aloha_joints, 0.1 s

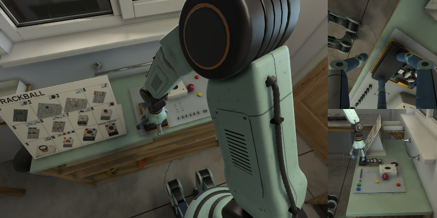R joints -18 23 121 -9 24 25, 367 125 51, 3 0 -100, 100 1 3, 76, tips 0 -46 147, 40 22 144, -41 21 144. Torso joints 172. Base. Head -17 57. Camera 43 188 699, 52 -16 -84, -30 -95 0
[-0.308, 0.406, 2.114, -0.158, 0.421, 0.440, 0.53, 0.000, -0.046, 0.147, 0.040, 0.022, 0.144, -0.041, 0.021, 0.144, 0.172, 0.000, 0.000, 0.000, -0.301, 0.999]

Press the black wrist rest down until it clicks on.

[-0.306, 0.453, 2.093, -0.149, 0.428, 0.430, 0.54, 0.000, -0.046, 0.147, 0.041, 0.023, 0.147, -0.040, 0.024, 0.147, 0.171, 0.000, 0.000, 0.000, -0.301, 0.998]
